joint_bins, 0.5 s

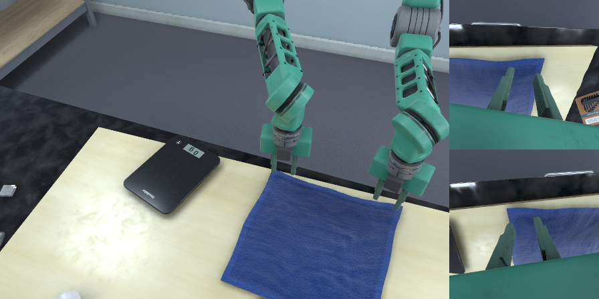R joints -37 19 33 36 146 108 161, 460 112 237, -1 -1 -100, -36 93 0, 36. L joints 16 -12 32 79 138 123 119, 420 355 234, 0 0 -100, 5 100 0, 37. Torso joints 453. Base. Camera 1013 358 993, -53 -41 -74, -55 84 -7

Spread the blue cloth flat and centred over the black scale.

127 136 122 123 131 123 131 89 130 129 127 127 129 126 127 90 128 128 128 128
